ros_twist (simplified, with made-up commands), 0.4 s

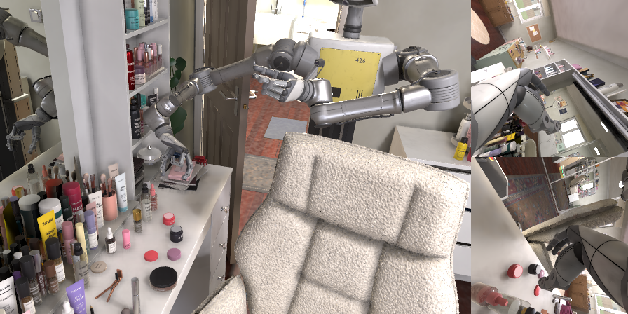R 398 -583 170, 59 -2 -81, 4 100 0, 63, tips 12 11 134, 26 91 135, 7 90 136, -11 44 71. L 562 -291 624, 10 -93 34, -100 -8 6, 41, tips 12 -11 134, 16 -90 135, 7 -47 80, -11 -44 71. Camera 1656 -189 921, -88 -12 -45, -16 98 6

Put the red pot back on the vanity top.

finished: true
